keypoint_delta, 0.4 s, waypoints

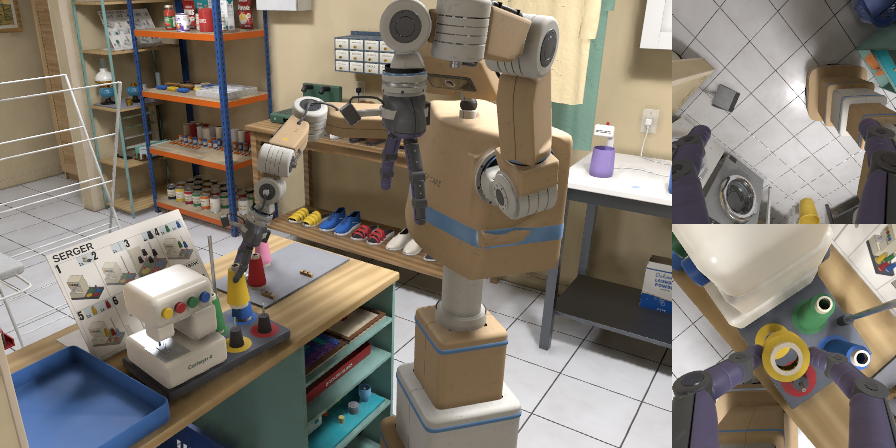R -261 682 1396, -41 91 -7, -17 0 98, 32, tips 0 -23 145, 0 26 147. L 89 292 840, 0 100 0, -23 0 97, 126, tips 0 75 146, 0 -74 147. Base. Camera 906, -1 37 93, 100 2 0

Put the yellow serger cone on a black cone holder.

R491510479499498507499499477t500530486i500454474 L500500501 B500500500
